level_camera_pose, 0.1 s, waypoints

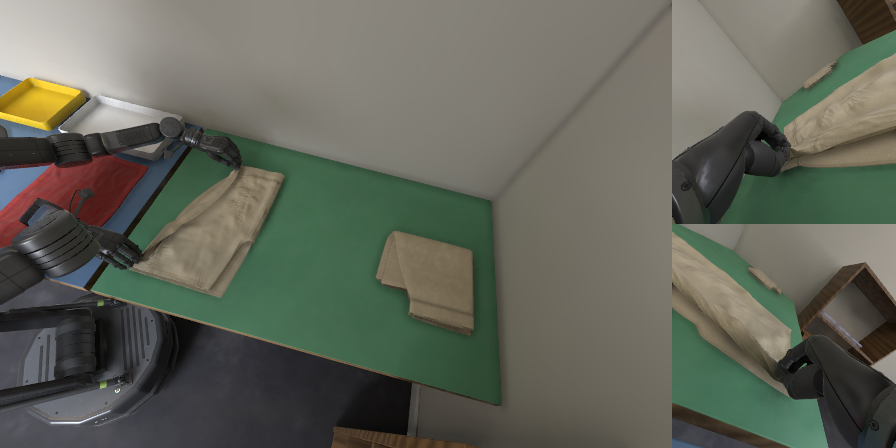R -490 860 401, 37 92 -11, 89 -38 -26, 0, tips 15 54 118, 23 54 125, 3 58 125, -12 52 122, -27 54 110. L -271 853 763, 56 82 -11, -80 57 17, 0, tips 15 -50 120, 19 -61 127, 4 -56 126, -12 -52 122, -27 -53 109. Base. Camera 885, 9 84 54, 99 -11 0
R377715350537592489589462474000t500500500i500500500m500500500r500500500l500500500 L432713441556582489420557517000t500500500i500500500m500500500r500500500l500500500 B500500500

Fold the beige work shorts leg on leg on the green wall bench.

R377715350535593490589463474010t500477506i499508501m501504500r500508500l500509500 L432713441555583488419556517010t500519505i502500499m501494500r500492500l500490500
